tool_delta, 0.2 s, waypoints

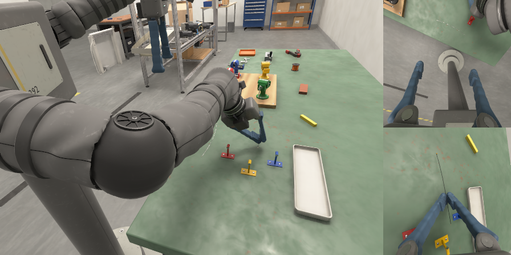R 192 410 535, 56 81 19, 82 -50 -28, 0. L -96 169 615, 0 100 0, -7 0 -100, 124. Camera 449, -4 55 83, 100 7 0

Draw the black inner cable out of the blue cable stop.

R474483479500502501500 L500500500
